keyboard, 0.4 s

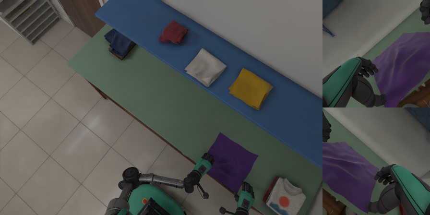R 446 1160 -161, 18 93 33, 45 -37 81, 60, tips 15 9 125, 21 85 125, 4 85 126, -12 84 121, -28 87 109. L 271 1178 -19, 27 93 26, -67 37 -65, 61, tips 15 -9 124, 21 -84 125, 4 -85 125, -13 -85 122, -28 -87 109. Base. Camera 1219, 0 96 27, 100 0 0

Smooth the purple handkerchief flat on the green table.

R> d13 f7 w19 L> d5 f2 w5
